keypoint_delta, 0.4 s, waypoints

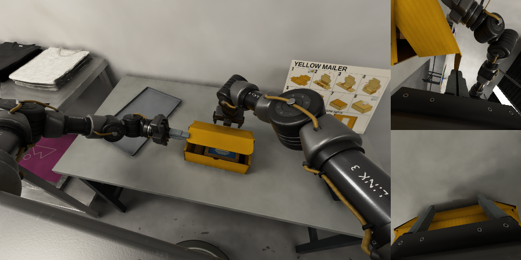R 148 634 543, 9 94 33, 97 0 -25, 100. L -32 518 382, 97 0 -25, 1 -100 4, 2. Base. Head 14 52. Camera 711, 0 78 62, 100 0 0

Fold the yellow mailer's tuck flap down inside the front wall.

R498503491 L501521503498506492502494507 B500500500
